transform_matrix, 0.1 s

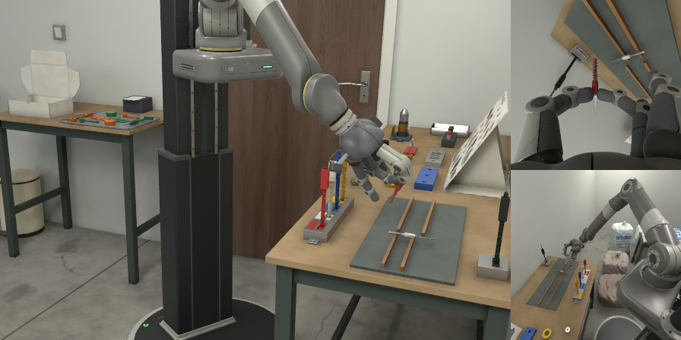R 720 67 165, 47 55 -70, -88 27 -38, 4, tips 0 -16 158, 30 96 176, 0 11 160, -30 95 177. Base. Camera 1550 -913 556, -78 55 -28, 57 82 2
matrix: 0.018 -0.885 0.465 0.720 -0.791 0.272 0.548 0.067 -0.612 -0.378 -0.695 0.165; gripper: 0.004; thumb: 0.000 -0.016 0.158; index: 0.030 0.096 0.176; middle: 0.000 0.011 0.160; ring: -0.030 0.095 0.177
base: 0.000 0.000 0.000

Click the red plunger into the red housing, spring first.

matrix: -0.037 -0.850 0.525 0.695 -0.691 0.401 0.601 0.056 -0.722 -0.340 -0.602 0.185; gripper: 0.000; thumb: 0.000 -0.009 0.154; middle: 0.000 0.001 0.154
